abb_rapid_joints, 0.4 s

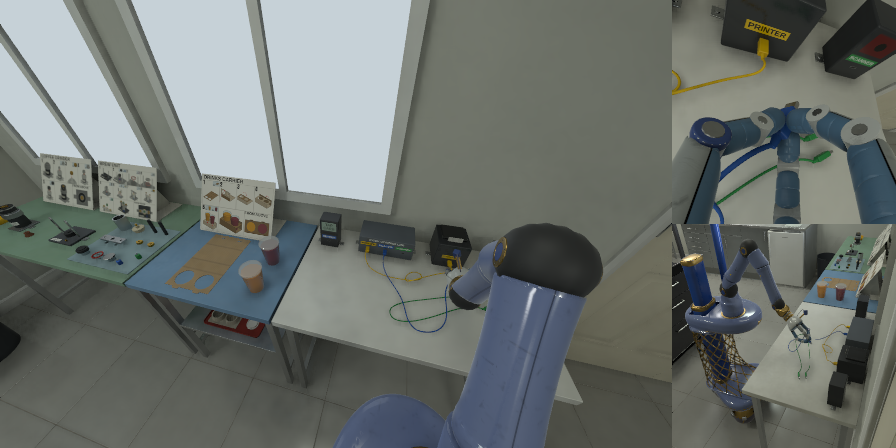R joints 11 31 -2 126 12 -32 85, 611 -158 152, 77 -31 -56, -37 -93 0, 5, tips 0 -8 146, 8 6 144, -9 10 145. Torso joints 543. Base. Camera 24 169 780, 77 16 -62, 20 -98 0
MoveAbsJ [10.9,30.6,-2.2,125.5,12.5,-32.2,85.5], vmax, fine, tool0;
g_MoveTo 5.1;
Set_thumb [0.0,-7.9,145.7];
Set_index [8.1,6.3,144.1];
Set_middle [-9.2,9.8,144.9];
Set_torso [543.0];
Set_base [0.0,0.0,0.0];

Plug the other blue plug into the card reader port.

MoveAbsJ [5.9,30.7,4.5,128.2,15.9,-38.0,95.4], vmax, fine, tool0;
g_MoveTo 0.0;
Set_thumb [0.0,8.6,135.6];
Set_index [-0.9,1.1,138.7];
Set_middle [6.4,-6.9,132.4];
Set_base [0.0,0.1,0.0];
